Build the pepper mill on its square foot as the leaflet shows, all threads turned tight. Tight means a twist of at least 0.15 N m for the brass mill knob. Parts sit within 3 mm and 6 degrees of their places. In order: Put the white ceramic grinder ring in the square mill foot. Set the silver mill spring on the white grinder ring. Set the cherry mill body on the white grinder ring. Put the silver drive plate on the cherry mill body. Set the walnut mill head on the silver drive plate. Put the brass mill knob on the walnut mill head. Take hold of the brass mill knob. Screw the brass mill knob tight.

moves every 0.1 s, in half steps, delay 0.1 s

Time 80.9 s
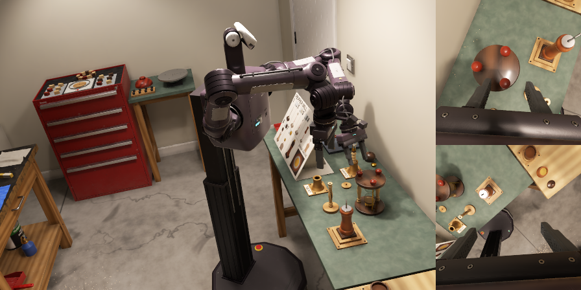C530 R555693539500600500451500413110e478618542 L602747606517590461409500458058e596672703

L557496605496472498500
L555496604498474498500e459500584
L555494604500476498504e456500576
L553492604500478500500e452500569
L549490606502478500505
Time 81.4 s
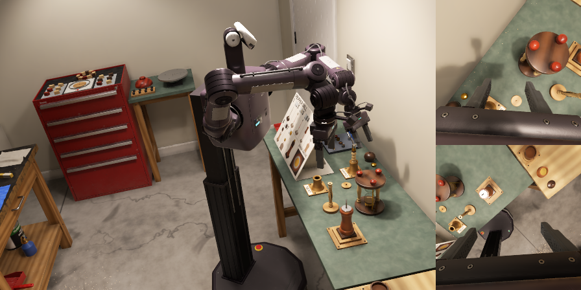C530 R555693539500600500451500413110e479618542 L618746635529589464423499437058e585674730

L547492608502478500500
L545498607502480502500
L539512607502480500500
L531528602500480498503
L520554591497482494500
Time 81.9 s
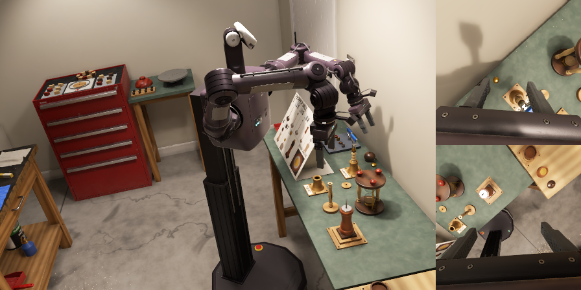C530 R555693539500600500451500413110e479618542 L630746662534590471435499424063e569675746

L512576578493484491500
L503590563493486489500
L499600548493488487500
L498602534493490487500
L500594522493492487500
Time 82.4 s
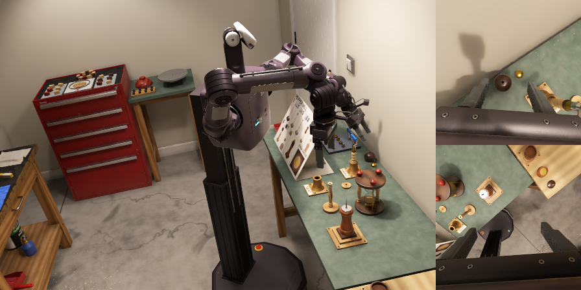C530 R555693539500600500451500413110e479618542 L634771684546584472448500414066e558677754

L501574510495494491500
L502550500
L500522496498500498500
hold
L496498498
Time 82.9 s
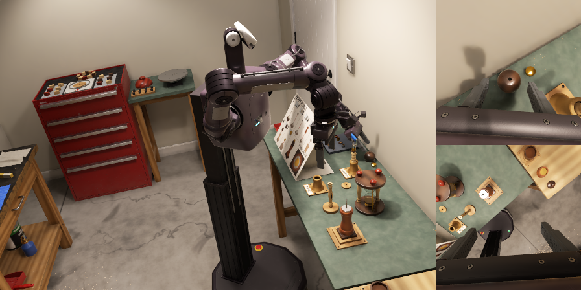C530 R556693539500600500451500413110e479618542 L635786686551581471451499413066e563679751

L496498498
hold
hold
hold
L496498496
hold
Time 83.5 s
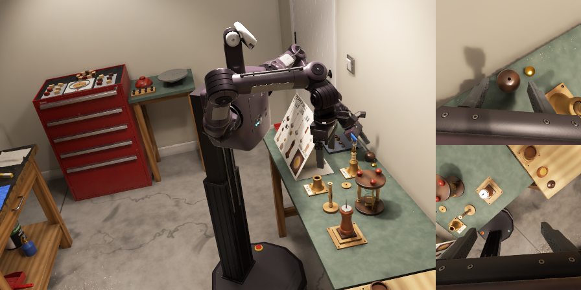C530 R555693539500600500451500413110e479618542 L635786686551581471451499413066e563679751

hold
hold
L505512494
L513530489
L519546488
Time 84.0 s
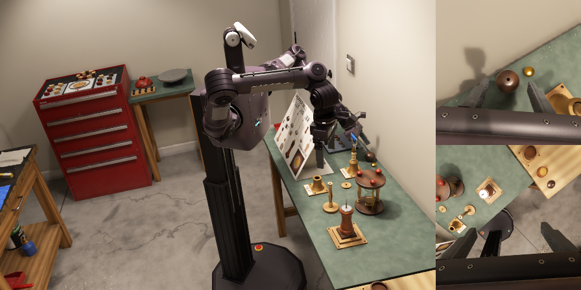C530 R555693539500600500451500413110e479618542 L635786685551581471451499413066e564680750

L519552488e551518459
L511546491
L506528497
L496516502
L496502500
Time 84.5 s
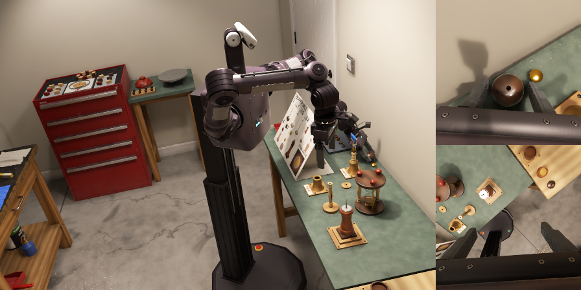C530 R556693539500600500451500413110e479618542 L640799682551581471451499413066e574684741

hold
L498498498500500500460
L498498500502500500460
L498498500502500500460
L498496500500500498460
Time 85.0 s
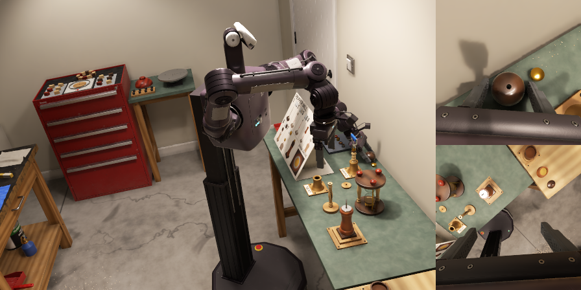C530 R555693539500600500451500413110e479618542 L640800682551581471451500413064e574684741

L498498500500500498490
L496498500500500500490
L496498498500500500490
hold
L498498500
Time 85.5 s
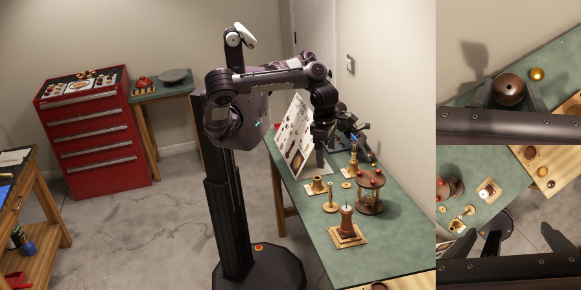C530 R555693539500600500451500413110e479618542 L640800682551581471451500413053e574685741

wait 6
L498496502
hold
hold
hold
L496476500
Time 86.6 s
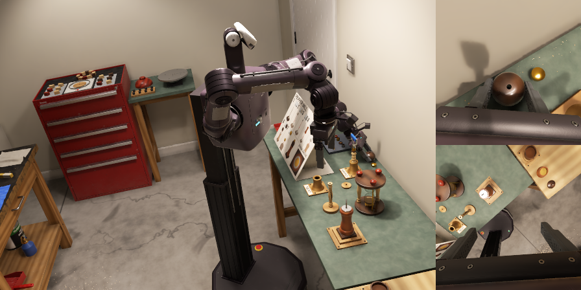C530 R555693539500600500451500413110e479618542 L640800683551581471451500413053e574684741

L496452502
L490424503
L480402502
L474390503
L470388503500502500500
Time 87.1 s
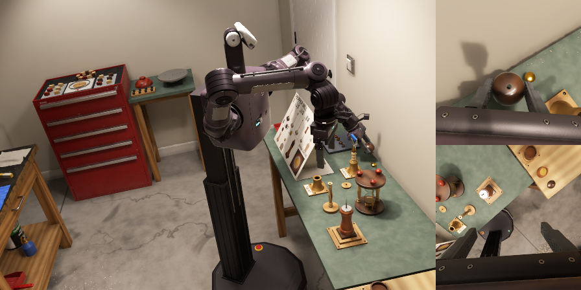C530 R555693539500600500451500413110e479618542 L638785683551581471451500413053e565680749

L468388499500504502500
L469388491500506502500
L468390476500510500500e460504518
L468396460500514500500
L473414435500522500500
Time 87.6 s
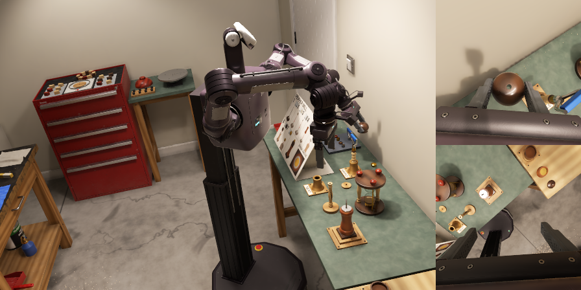C530 R555693539500600500451500413110e479618542 L630754681550581469447500415053e547677758

L475438411500528502500
L477462391500532500500
L478484383500536500500
L472498382500536500500
L464504384500536500500
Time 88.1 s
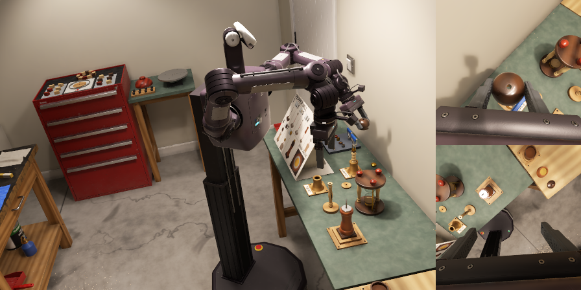C530 R556693539500600500451500413110e479618542 L624739657539581457426500433053e560676752

L458506387498536500500
L451508390498536500500e569496435
L445510394500534500500e566496429
Re506502499 L443508395500534500500e562496424
L438510399500534500500e557500420
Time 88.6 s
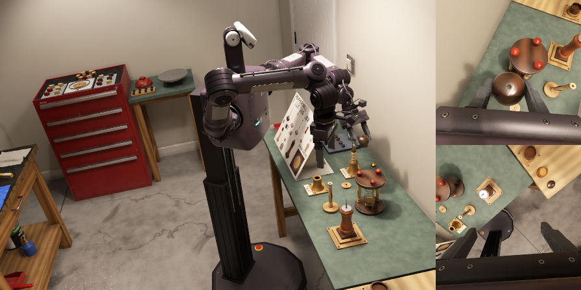C530 R555693539500600500451500413110e479618542 L614742628524581447409500459053e580675735

L436508401498534500500e551500417
L436508401498534500500e546502410
L436510401500534500500e540504404
L436510401500534500500e535508399
L438508401498532500500e525504396
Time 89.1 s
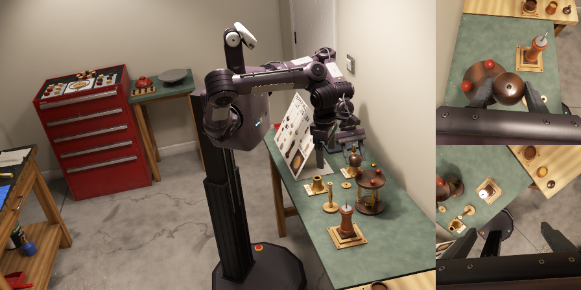C530 R555693539500600500451500413110e479618542 L597745600505581442400500490053e594675711

L442508405498530500500
L449506414500528498500
L461504433500522500500
L474502459498516500500
L486500482
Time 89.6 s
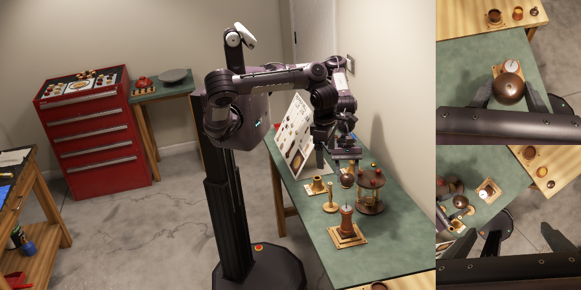C530 R555693538500600500451500413110e478618542 L581748572487581443402500521053e598676685

hold
hold
hold
hold
hold
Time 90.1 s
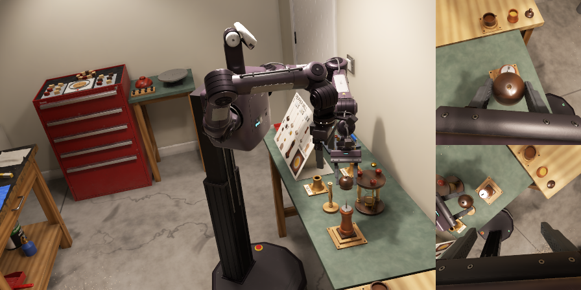C530 R555693539500600500451500413110e478618542 L580748570486581443403500524053e598677683

L500500502
L502500504
hold
hold
hold
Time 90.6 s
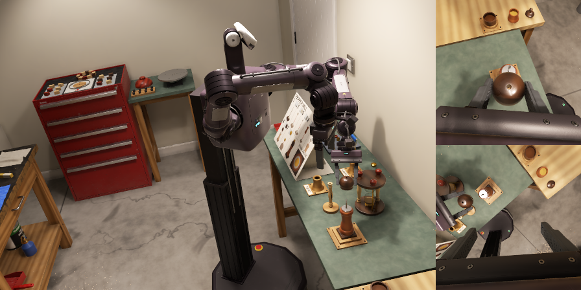C530 R555693539500600500451500413110e478618542 L580748570486581443403500524053e598677683

hold
L494500483
L490502465
L485504450
L484506444
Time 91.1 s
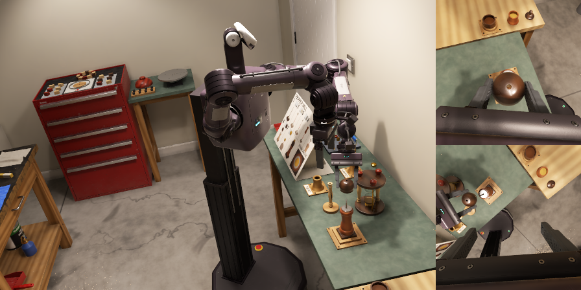C530 R555693539500600500451500413110e478618542 L579749566486581443403500524053e597677679

L486512460
L492516483
hold
L500500504
hold
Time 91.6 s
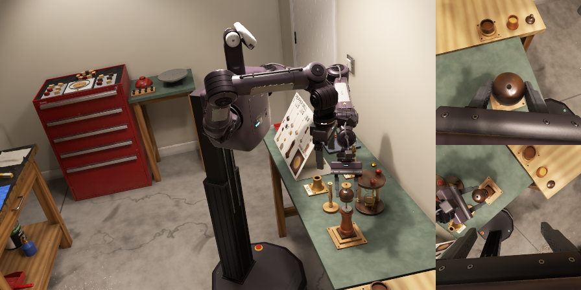C530 R555693538500600500451500413110e478618542 L576752557486581443403500524053e596679670

hold
L498500502
L498504502
L498506504500502500500
L500508504
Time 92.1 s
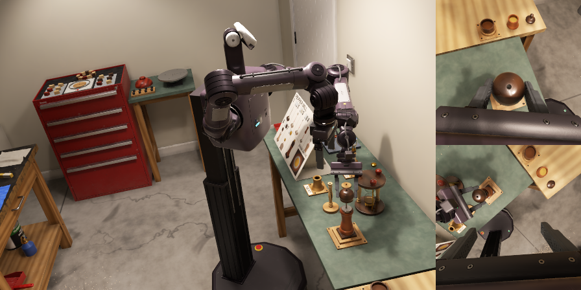C530 R555693538500600500451500413110e478618542 L577752557486581443403500524053e596680669

L500508504500500500500
L498508504
L498508502
L500508502
L500508502
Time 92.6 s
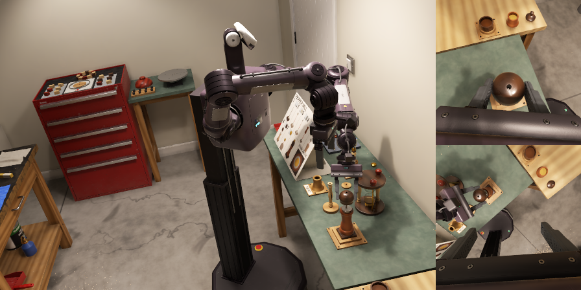C530 R555693539500600500451500413110e478618542 L577755557485581443403500525053e595681669

L500508504
L498508504
L500508504
L500508502
L500510502
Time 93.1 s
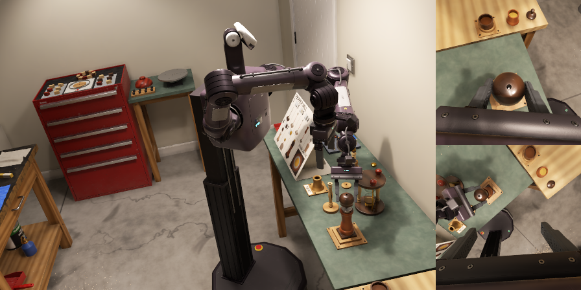C530 R555693539500600500451500413110e478618542 L577758557485581443403500525053e595682669

L498510502
L498508504
L498508504
L500508502
L500508502
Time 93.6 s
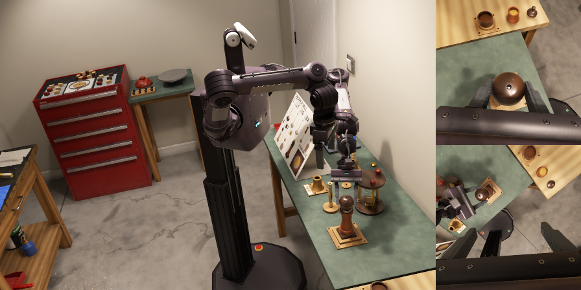C530 R555693539500600500451500413110e478618542 L577761557485581443403500525053e595684669

L498508504
L498508502
L498508502
L498508502
L500508504
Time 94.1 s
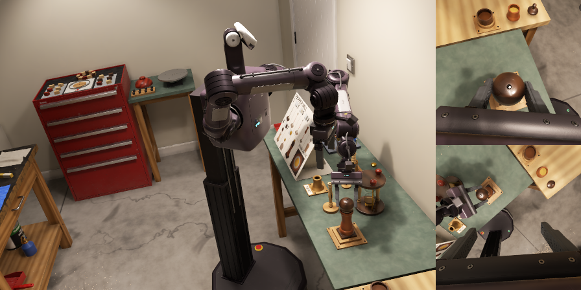C530 R555693539500600500451500413110e478618542 L577764557485581443403500525053e595685668

L500508504
hold
hold
hold
L498500502500500500518
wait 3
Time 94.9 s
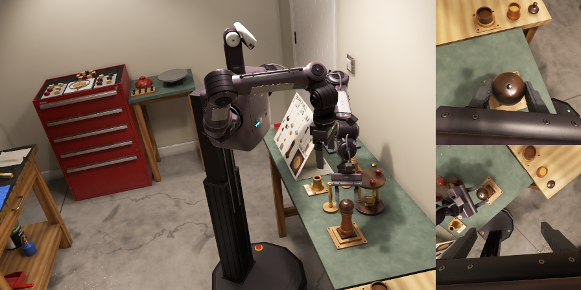C530 R555693539500600500451500413110e478618542 L577766557486581443403500525053e595686668

hold
L500498502
hold
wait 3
L500496504
hold
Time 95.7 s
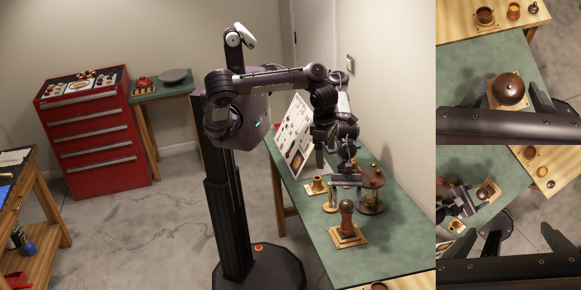C530 R555693539500600500451500413110e478618542 L577766557485581443403500525071e595686668

L498498504
hold
hold
R502498478 L502480516
R507498450 L507458533
R512500427 L516442556
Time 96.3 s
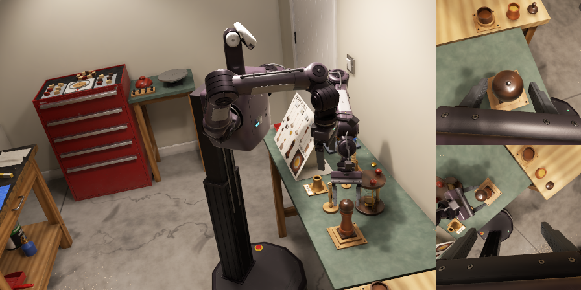C530 R556693535500600500451500413110e479618542 L577763559486581443403500525071e595685670

R515500413 L526434577498500502497
R512498425e530508501 L534440594496502502500e509464604
R509498451e535516496 L541450605494500501500
R502498478 L545460609494496501500
R498498496 L549470610494494503497
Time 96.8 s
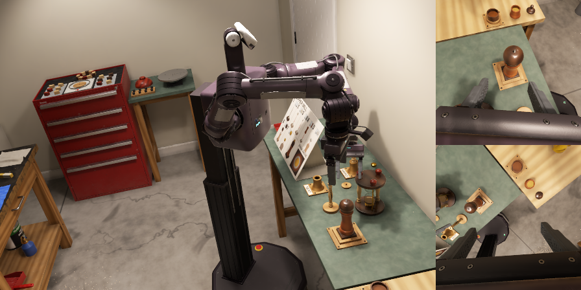C530 R559693516500600501451501413110e486621541 L586748582485579440403500524068e597677694

L553476606492486503500
L559484605492478501497
L563492603492468501500
L570496600492462501497
L572500600494460499500
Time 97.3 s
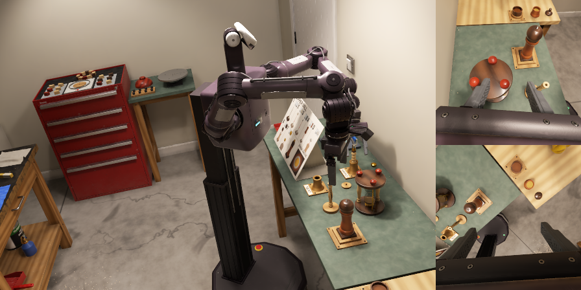C530 R559693516500600500451500413110e487621541 L603743612498573432400500503059e586677728

L570500600494462499500
L568500602494466499500
L565498604496470498496
L561500605498474498500
L557508607498478500497
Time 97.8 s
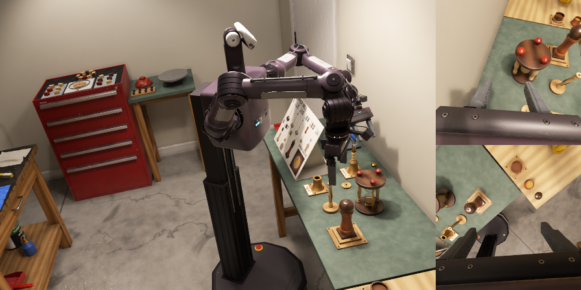C530 R559693516500600500451500413110e487621541 L622743640521570432404500471055e567677748

L551520608498480500500
L543534605500480500500
Re506502501 L528558596500480500500e470504515
L513582582502478500496
L500596560504478500500
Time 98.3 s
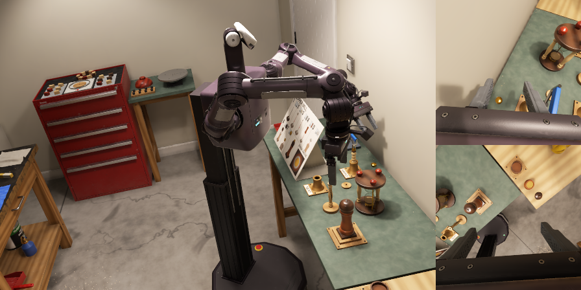C530 R559693516500600500451500413110e487621541 L634754669534569436412499452048e554676755

L487610545504480500500
L486610523504484500500
L487604509504486502500
L494580497502490502500
L501550490500494500500
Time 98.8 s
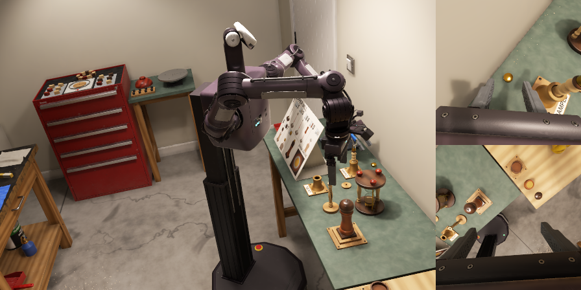C530 R559693516500600500451500413110e487621541 L632783677542572445421500439048e561679752

L501522492
hold
L496498500
hold
hold
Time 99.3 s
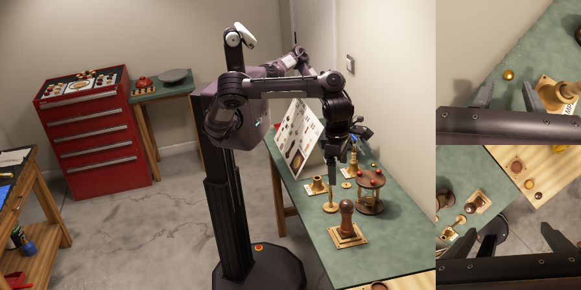C530 R559693516500600500451500413110e487621541 L633788676544572446422500437048e565681749

hold
L498496496
hold
L496498496
hold
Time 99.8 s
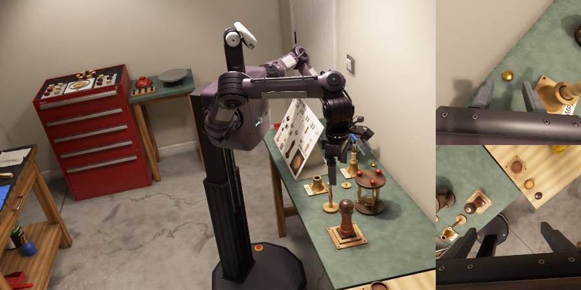C530 R559693516500600500451500413110e487621541 L633788676544572446422500437048e566681748

hold
hold
L507506489
L519518474
L526534465e551522455
L528544463502500500500e554526447
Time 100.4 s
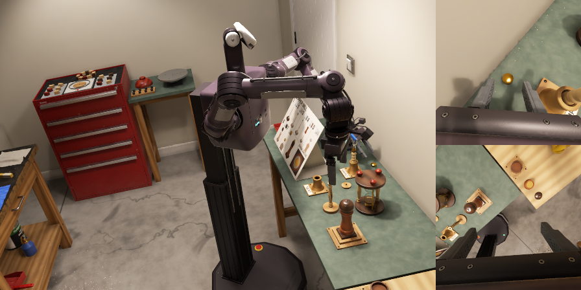C530 R559693516500600500451500413110e487621541 L634789674543572445422500437048e569683746

L519540474e539524458
L505532490e525520469
L498516500e512512485
Le505506494
hold
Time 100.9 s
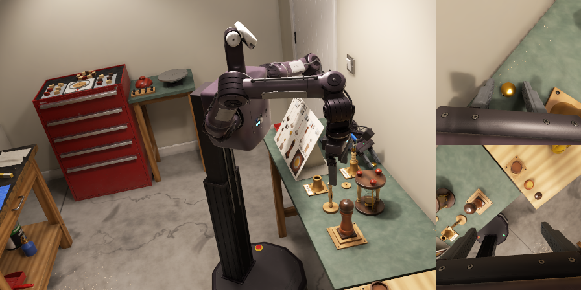C530 R560693516500600500451500413110e487621541 L640800667543572446422500438048e578688737

L498498500500500500460
L498498500500500500460
L498498498500500500460
hold
L498498500500500498468
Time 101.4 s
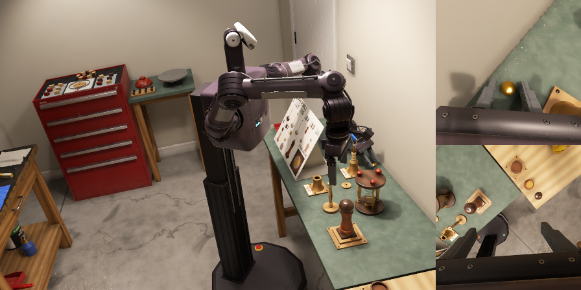C530 R560693516500600500451500413110e487622541 L640800667543572446422500437032e578688737

hold
hold
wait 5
L496498502
hold
hold
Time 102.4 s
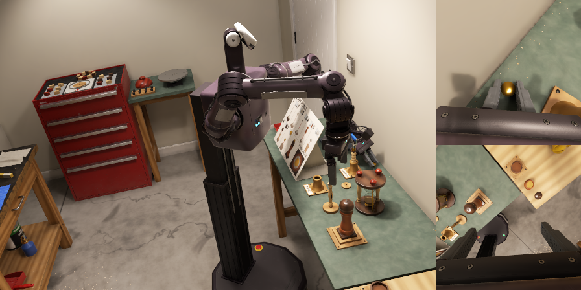C530 R559693516500600500451500413110e487622541 L640800667544572446422500437024e578688737

hold
L496476500
L496450502500502500500
L496420504500506500500
L489400507500510500500
L487386509500516500500
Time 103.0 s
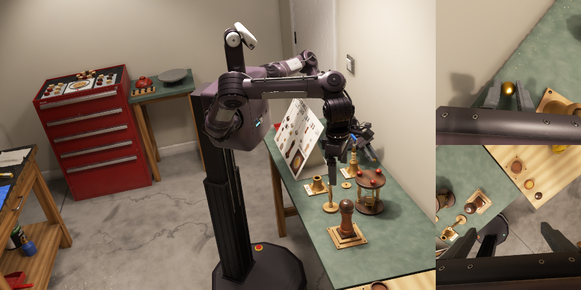C530 R560693516500600500451500413110e487622541 L639790668542572445421500439024e573684742

L483384506500520500500
L478384496500522500500
L476386483500524502500
L470396459500526502500
L463410434500528500500
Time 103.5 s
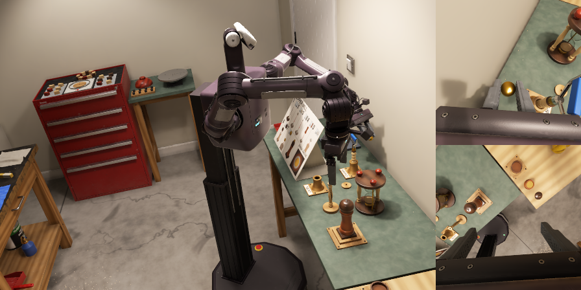C530 R559693516500600500451500413110e487622541 L634760668532572439411500454024e557678754

L459436411500526500500
L459458397500522500500
L457478391500520500500
L458488389498518500500e567494453
Re504498496 L453496390498516500500e568490443
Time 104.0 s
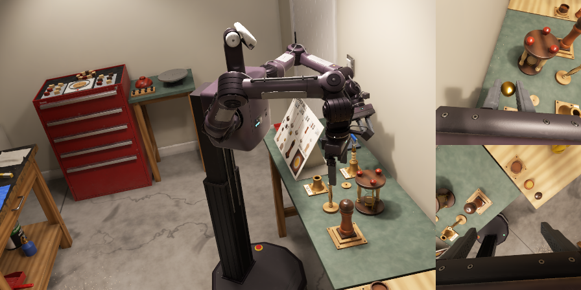C530 R559693516500600500451500413110e487622541 L625744647518572433403500474024e566677748

L451500392500514500500
L449504394500514500500
L447506396500514500500
L443506397498514500500e557502422
L438508399498514500500e551498417
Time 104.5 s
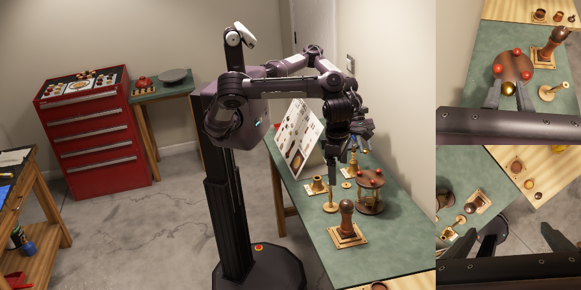C530 R559693516500600500451500413110e487621541 L611745614507572431400500490024e583676731

L436506401500516498500
L434508404500520498500
L432506404500524500500
L432508406500528500500
L433506408500532500500
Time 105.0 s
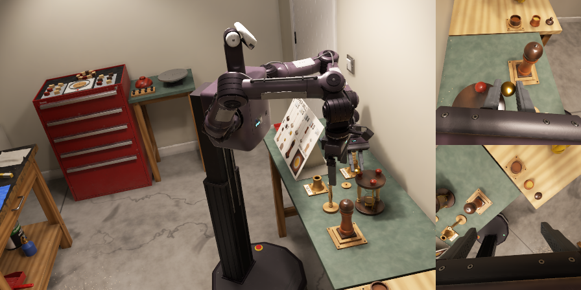C530 R559693516500600500451500413110e487621541 L594748586494572431400500508024e595677707

L438504417498534500500
L452502437498528500500
L470500461500520500500e500494442
L486498484500512500500
hold
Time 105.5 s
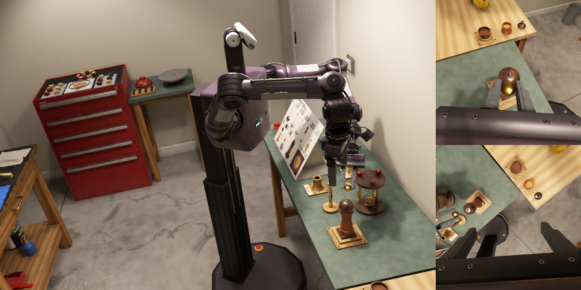C530 R559693515500600500451500413110e487621541 L580750566477572435406500533024e598678684

L500498504
hold
L498498500
L492500481
L484502462
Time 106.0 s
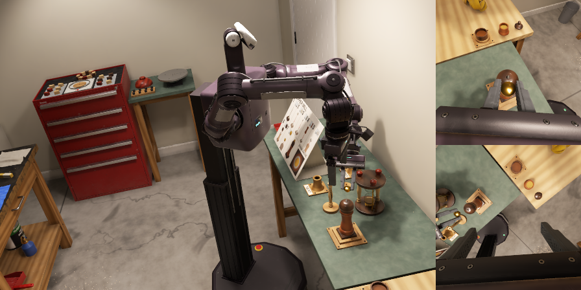C530 R559693516500600500451500413110e487621541 L579750565475572436407500536024e598678682

L484508464
L488514477
L493510491
L498502502
hold
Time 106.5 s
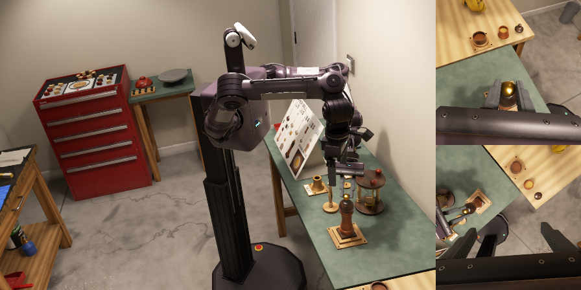C530 R559693515500600500451500413110e487621541 L576752557475572436407500536024e597680674

hold
hold
hold
hold
L500498504
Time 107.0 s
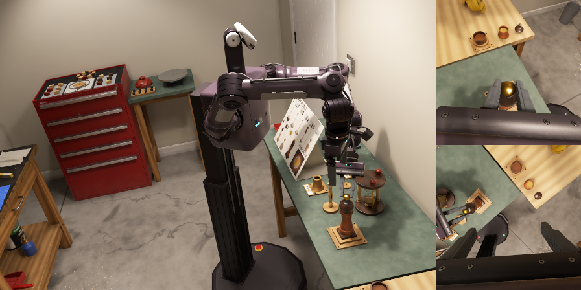C530 R559693516500600500451500413110e487621541 L576752557475572436407500536024e597680675

hold
hold
hold
L498500504
L498504504
L498506504
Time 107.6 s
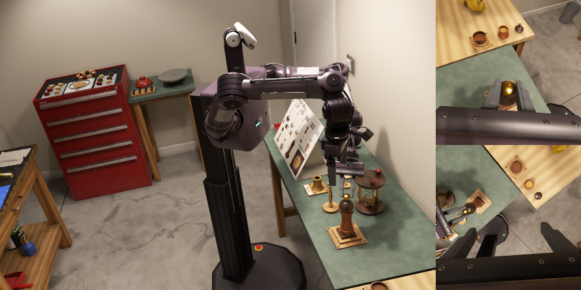C530 R559693516500600500451500413110e487621541 L576753557475572436407500536024e597680675

L498506502
L498506502
L500508504
hold
L500504504
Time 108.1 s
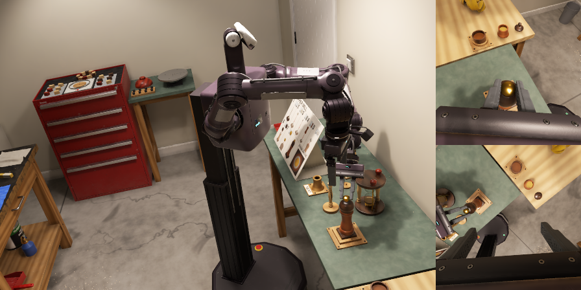C530 R559693516500600500451500413110e487621541 L576754557475572435407500536024e597681674

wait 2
L500502504500500500518
L500502504502494500500
L502504504514470498500
L502506504529444495500
L504506504535420496500
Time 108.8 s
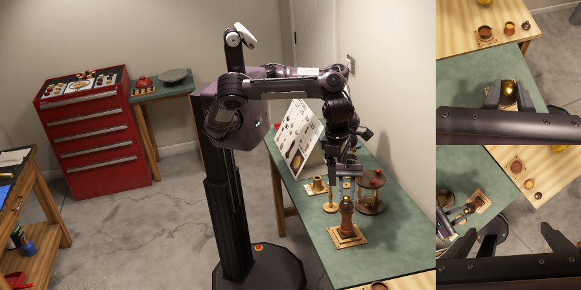C530 R559693516500600500451500413110e487622541 L577755557485577438402499522033e596681673

L504498502534404500500
L502498504533400508500
L501498506533400514500e442490383
L499500508530398519500e432474386
L497500510526398523500e426456402
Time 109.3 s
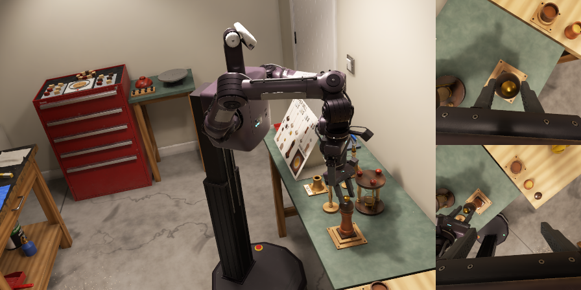C530 R559693515500600500451500413110e487622541 L578756558521594471422498437042e588678649

L499500510519398528500e430454420
L497498508513398530500e440470441
L497498508507400531500e456480461
L498498504501400528500e476484481
L498498504498400518500e491494493
